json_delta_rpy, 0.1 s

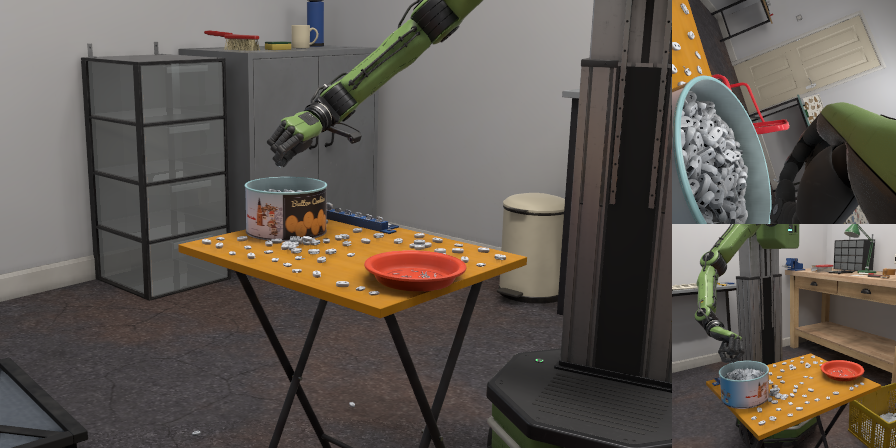R 384 -629 130, 48 -46 -75, 88 31 37, 0, tips 17 40 106, 19 52 108, 7 44 67, -10 42 59. Base. Camera 1850 353 444, -84 -48 -24, -50 87 1

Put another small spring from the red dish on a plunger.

{"arm": {"position": {"x": -3.8, "y": 2.3, "z": 0.8}, "rotation": {"roll": -2.3, "pitch": -0.7, "yaw": 2.6}, "grip": 0.01}}
